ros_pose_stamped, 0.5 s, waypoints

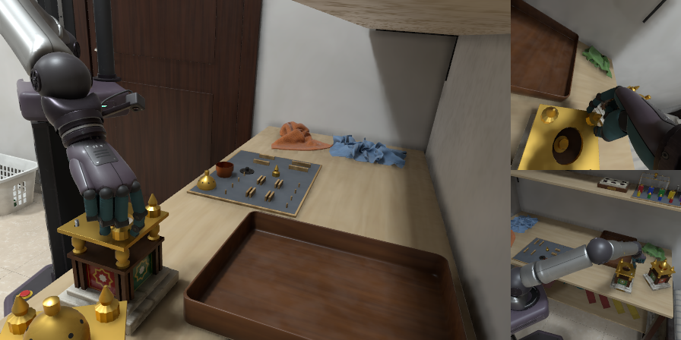R 759 -8 171, 1 0 -100, 97 26 1, 6, tips -1 31 124, 30 61 125, 7 44 67, -10 42 60, -22 41 54. Camera 1263 -112 472, -77 52 -37, 53 84 8
pose: {position: {x: 0.7593, y: -0.0076, z: 0.1714}, orientation: {x: 0.609, y: 0.793, z: 0.003, w: 0.002}}
gripper: {position: 0.0063}
thumb: {thumb_x: -0.0009, thumb_y: 0.0311, thumb_z: 0.1236}
index: {index_x: 0.0304, index_y: 0.0605, index_z: 0.1251}
middle: {middle_x: 0.0066, middle_y: 0.0443, middle_z: 0.0669}
ring: {ring_x: -0.0101, ring_y: 0.0415, ring_z: 0.0601}
little: {little_x: -0.0217, little_y: 0.0412, little_z: 0.0543}

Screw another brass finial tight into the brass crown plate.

pose: {position: {x: 0.7595, y: -0.0075, z: 0.1717}, orientation: {x: 0.609, y: 0.793, z: 0.004, w: 0.002}}
gripper: {position: 0.0000}
thumb: {thumb_x: 0.0122, thumb_y: 0.0418, thumb_z: 0.1236}
index: {index_x: 0.0234, index_y: 0.0486, index_z: 0.1213}
middle: {middle_x: 0.0066, middle_y: 0.0445, middle_z: 0.0683}
ring: {ring_x: -0.0102, ring_y: 0.0415, ring_z: 0.0605}
little: {little_x: -0.0213, little_y: 0.0413, little_z: 0.0544}
